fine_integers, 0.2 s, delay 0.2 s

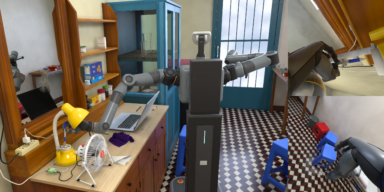R 446 -424 309, -1 0 -100, 15 -99 0, 52, tips 16 -1 124, 28 93 125, 6 43 74, -13 41 66. L -348 838 193, -87 49 6, -46 -76 -46, 0, tips 17 -36 107, 25 -54 109, 6 -45 64, -14 -42 57. Base. Camera -1584 302 741, 96 5 -28, 5 -100 -3
44598,-42435,30916,31290,2304,-112,5235,1630,-67,12371,2777,9288,12527,560,4347,7443,-1315,4072,6637,-34785,83810,19348,-17756,348,16631,0,1683,-3571,10721,2458,-5410,10878,560,-4514,6352,-1351,-4236,5692,0,0,0

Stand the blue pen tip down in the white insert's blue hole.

44642,-42432,30899,31288,2303,-115,5242,1643,-54,12374,2763,9329,12519,560,4348,7454,-1329,4059,6585,-36249,84594,18873,-17759,365,16646,47,1739,-3884,10614,2359,-4930,10582,560,-4516,6343,-1340,-4240,5684,2,0,0
